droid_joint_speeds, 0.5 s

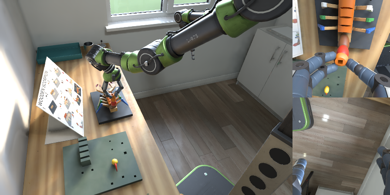R joints 4 50 25 -3 -116 -4, 645 -266 208, 0 0 -100, 100 0 0, 126, tips 0 -75 146, 12 74 147, -12 74 147. L joints 14 40 38 26 -103 60, 614 326 164, -10 12 -99, -34 -94 -8, 15, tips 0 17 144, 12 -18 146, -12 -13 145. Torso joints 822. Base. Camera -108 712 851, 57 -49 -66, -63 -77 3

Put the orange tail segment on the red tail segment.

[0.00, 0.03, -0.05, 0.00, 0.02, 0.00, 0.00, 0.000, 0.000, 0.000, 0.000, 0.000, 0.000, 0.000, 0.000, 0.000, 0.01, 0.01, -0.07, -0.01, 0.04, -0.03, 1.00, 0.000, -0.009, -0.006, 0.000, 0.000, 0.000, 0.000, 0.005, -0.004, -0.001, 0.000, 0.000, 0.000]
